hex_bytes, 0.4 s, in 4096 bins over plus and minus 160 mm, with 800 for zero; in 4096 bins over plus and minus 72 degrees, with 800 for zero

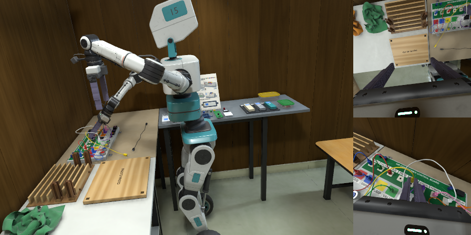R -619 614 1511, -65 71 -27, -38 0 93, 11. L -361 292 1099, 0 100 0, -5 0 100, 128. Base. Camera 1481, -4 34 94, 99 10 0

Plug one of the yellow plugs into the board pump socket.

7FD7F8808800804803F27800800800800800800000800800800
